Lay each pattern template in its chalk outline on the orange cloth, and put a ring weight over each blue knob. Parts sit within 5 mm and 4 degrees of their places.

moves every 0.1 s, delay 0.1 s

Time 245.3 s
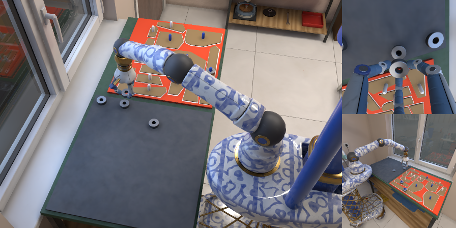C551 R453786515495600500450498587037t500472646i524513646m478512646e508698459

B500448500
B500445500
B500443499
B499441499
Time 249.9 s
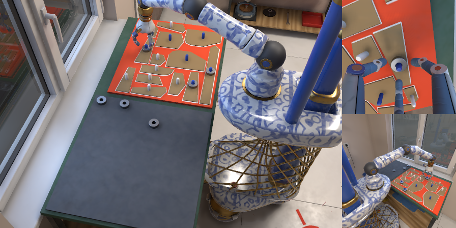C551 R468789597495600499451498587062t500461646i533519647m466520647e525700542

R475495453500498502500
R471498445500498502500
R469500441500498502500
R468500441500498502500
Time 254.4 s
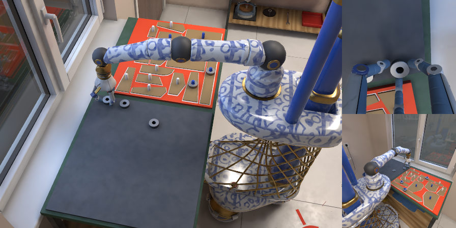C551 R429799513495600499442498582042t500470646i526515647m475514647e510718502

Rt500504500i501500500m501500500
Rt500506500m500500499
Rt500504499i495497499m505497498
Rt500509496i487493495m514492494
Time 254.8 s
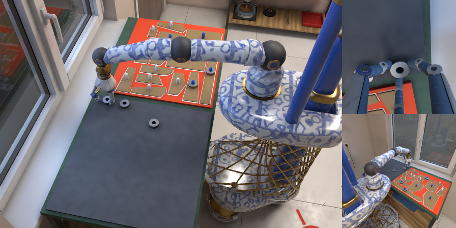C551 R429799513495600499442498582040t500474647i526515647m476515647e510718502

R500495500t500514493i480489491m521487490
R500485500t500513494i482490492m519488491
R501476502t500511496i484492494m517490493
R504471506
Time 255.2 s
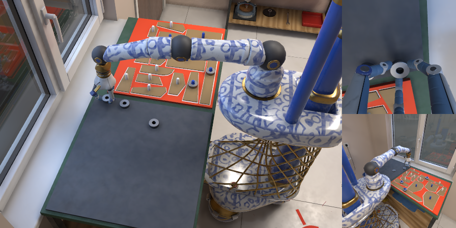C551 R429794513495600499442498582037t500475646i525514646m477513646e511714502

R510475515t500512495i483491493m519489492
R518483527t500514494i481490491m521488490
R526491539t500515494i480490491m522488489
R532495549501499500500e511467510
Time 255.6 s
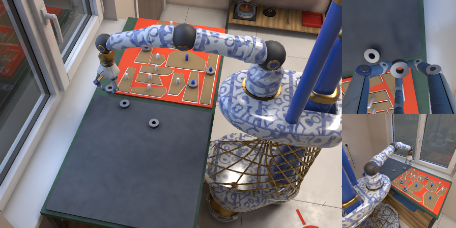C551 R436786524495600499442498581037t500475646i525514646m477513646e514700504

R536498554
R538499556500499499500
R538499556500499499500
R537499556
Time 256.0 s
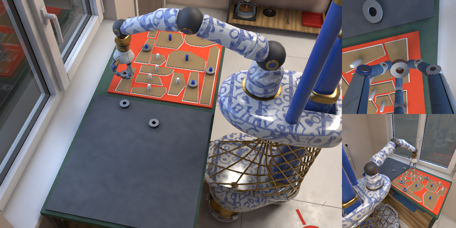C551 R452786547495600499441498580037t500475646i525514646m477513646e519689512

R537498555501499500500
R537499555
R537499555500499499500
R538499556500499499500
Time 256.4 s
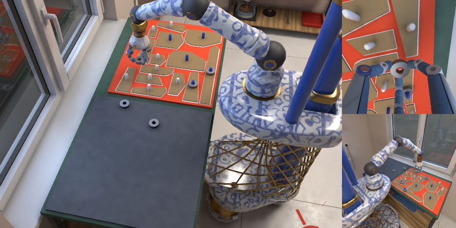C551 R468786570495600499439498579037t500475646i524514646m477513646e524685525

R537499556500499500500
R537499555500499500500
R537500555e512505530
R538500555501499500500
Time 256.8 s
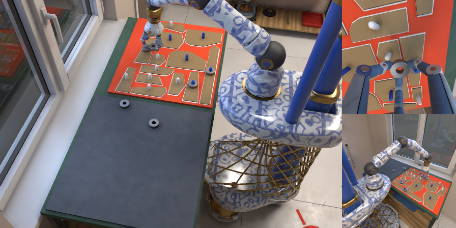C551 R482786591496600499438498579037t500475646i524514646m477513646e529684536

R535499552501499500500
R532499547500499500500
R526500538500499500500
R518499527
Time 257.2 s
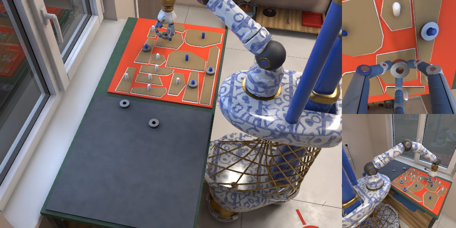C551 R496786613496600499437498578037t500475646i524514646m477513646e535688549

R510499515
R504499507
hold
hold
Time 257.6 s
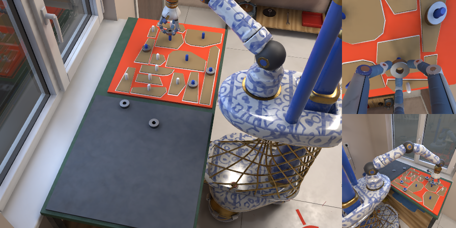C551 R500786618496600499437498577037t500475646i524514646m477513646e538690554

Ri479491491
hold
hold
R500499499
hold
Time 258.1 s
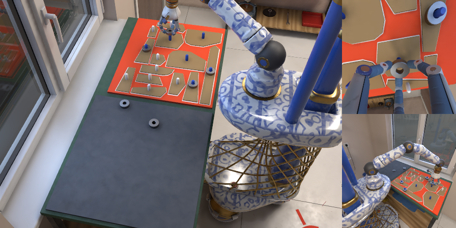C551 R500786618496600499437498578037t500475646i524514646m477513646e538690554

hold
hold
R500502500
R501505500501500500500
R501507500
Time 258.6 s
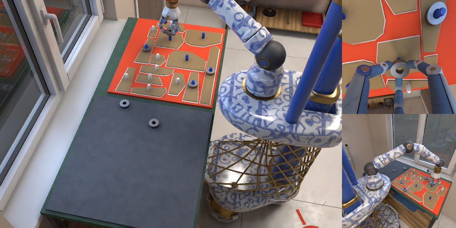C551 R500787618496600499437498578037t500475646i524514646m477513646e537690554

R501508500
R500512500
R500515500
R500516499
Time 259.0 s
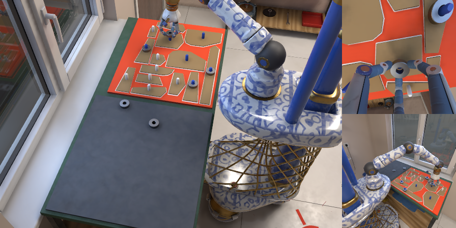C551 R500791618496600500437497578037t500475646i524514646m477513646e537692554

R500515499
R500511500
R500505500
hold
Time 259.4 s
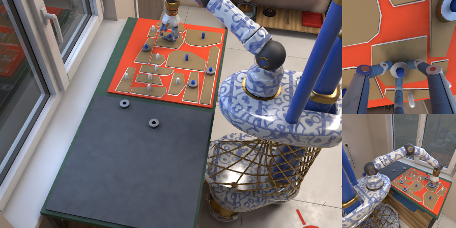C551 R500797618496600500437497578037t500475646i524514646m477513646e536696556

hold
R500500500
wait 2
Rt499514494i480490491m522489489
R501501500t500507497i490495496m512494495
Rt500501500i499500500m501500500
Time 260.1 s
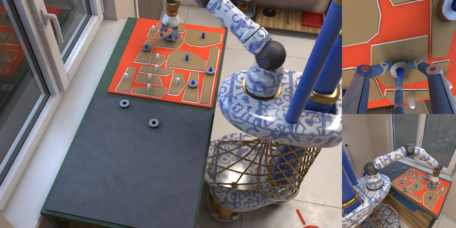C551 R500797618496600500437497577037t500475646i524514646m477513646e536696556

R500502500t500499500i501501500m499500500
R500502500t500498500i501501500m499500500
R500501500t500498500i501501500m499500500
Rt500497500i502501500m498501500
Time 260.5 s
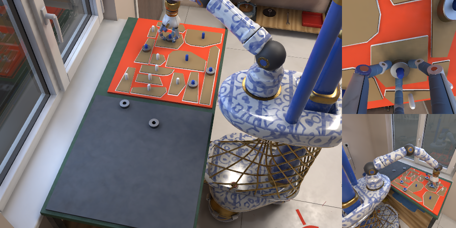C551 R500798618496600500437497577041t500473646i527516646m475514646e536696556

R500495500t500490500i507504500m491505500
R500486500t500487500i508504500m488507500
R499478498t500491500i505503500m492505500
R497475493t500497500i502501500m497502500
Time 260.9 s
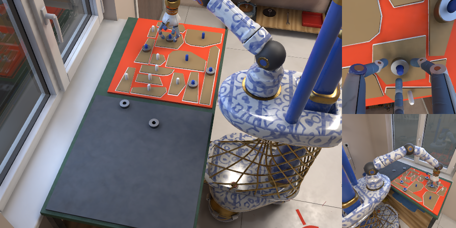C551 R500792618496600500437497577062t500461646i533520647m466519647e537693555

R492479484m501500500
R487486472500499499500
R481493460
R476497449
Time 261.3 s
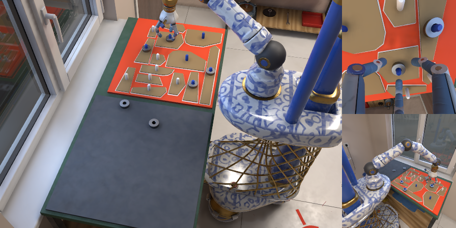C551 R495786607496600501436497577062t500461646i534520647m466520647e535685546

R474499443499499499500e487486463
R473499441e486490462
R472499441500499499500
R473500442
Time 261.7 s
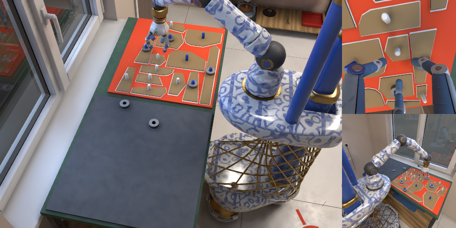C551 R485786586497600500435498576062t500461646i534520647m467519647e531681535

R473500441499499499500
R473500442
R473500442500499499500
R473500442
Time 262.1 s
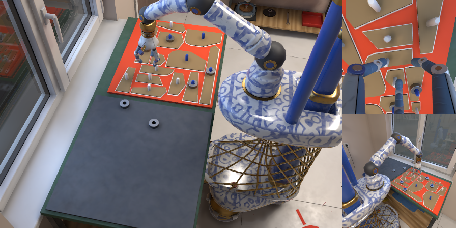C551 R472786558498600500434499575062t500461646i534520647m467519647e526679516

R472500441
R473500442499499499500
R473501442
R473501441
